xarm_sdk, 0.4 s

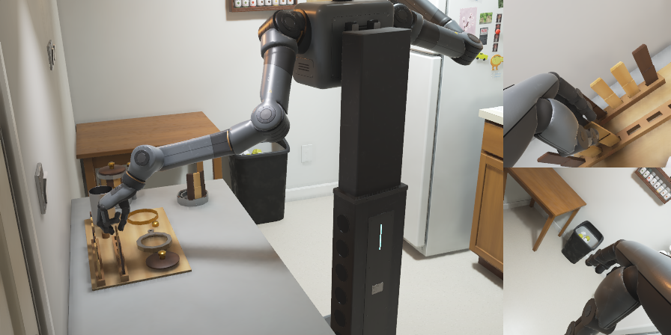R 374 -478 1343, 0 0 -100, 100 0 0, 96, tips 17 -13 122, 29 106 123, 6 107 125, -18 107 121. L 84 754 942, 0 0 -100, -17 -98 0, 10, tips 17 -35 123, 25 -62 124, 6 -61 124, -13 -40 66. Base. Camera -1295 1072 1603, 82 -45 -34, -49 -87 -3
right.set_servo_cartesian([373.6, -477.5, 1342.6, -180.0, 0.0, 90.0])
right.set_gripper_position(850)
right.move_thumb(16.8, -12.7, 121.9)
right.move_index(29.1, 106.0, 123.5)
right.move_middle(5.6, 107.0, 124.6)
right.move_ring(-18.0, 106.8, 121.1)
left.set_servo_cartesian([84.2, 753.9, 941.9, 179.8, 0.2, -10.0])
left.set_gripper_position(87)
left.move_thumb(16.9, -34.9, 122.8)
left.move_index(24.8, -61.7, 124.4)
left.move_middle(5.6, -60.8, 124.2)
left.move_ring(-13.1, -40.3, 66.4)
base.move(0.0, 0.0, 0.0)

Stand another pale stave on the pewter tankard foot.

right.set_servo_cartesian([373.7, -477.4, 1342.6, -180.0, 0.0, 90.0])
left.set_servo_cartesian([84.1, 754.1, 942.0, 179.8, 0.2, -10.0])
left.set_gripper_position(0)
left.move_thumb(16.9, -40.2, 123.6)
left.move_index(23.6, -52.2, 124.7)
left.move_middle(5.6, -51.9, 124.5)
left.move_ring(-13.1, -40.3, 66.5)
